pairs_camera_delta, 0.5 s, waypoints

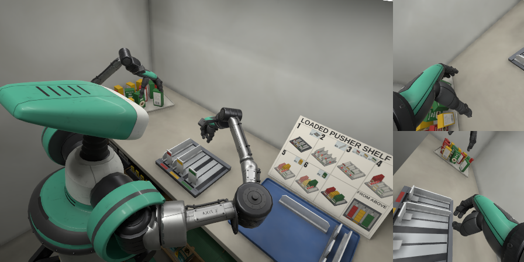R 46 31 996, -10 77 64, -41 -62 68, 14, tips 15 33 124, 23 61 126, 6 62 126, -10 40 66, -21 39 60. L -226 -191 1139, -6 80 60, -75 36 -55, 96, tips 15 12 123, 21 -106 124, 4 -106 125, -12 -107 122, -28 -104 102. Base. Camera 772, 6 -80 -60

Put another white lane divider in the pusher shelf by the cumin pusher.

R: position x=+109 y=+57 z=-43 rotation rx=-3.0 ry=+27.4 rz=+20.0 grip=+1 thumb thumb_x=+0 thumb_y=-1 thumb_z=+0 index index_x=+0 index_y=+0 index_z=+0 middle middle_x=+0 middle_y=+1 middle_z=+0 ring ring_x=+0 ring_y=+0 ring_z=+0 little little_x=+0 little_y=+0 little_z=+0 | L: position x=+0 y=+0 z=+0 | base forward=+0 left=+0 turn_left=+0.0
